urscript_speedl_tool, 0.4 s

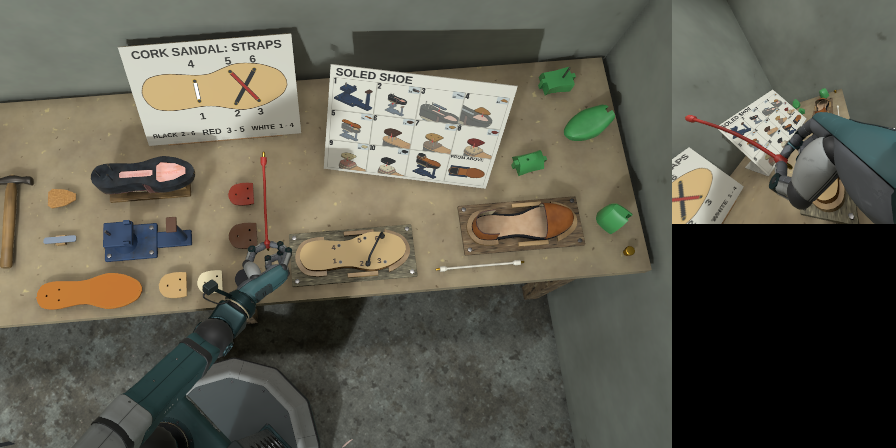R -140 1249 323, -9 37 92, 100 0 10, 1, tips 18 34 106, 19 56 108, 6 45 63. Base. Camera 1482, 0 96 28, 100 0 0

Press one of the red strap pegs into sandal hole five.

speedl(in_tool([0.001, -0.001, 0.003, 0.00, 0.00, 0.00]), a=5)
rq_move(254)
set_thumb([0.000, 0.000, 0.000])
set_index([0.000, 0.000, 0.000])
set_middle([0.000, 0.000, 0.000])
set_base([0.000, 0.000, -0.184])
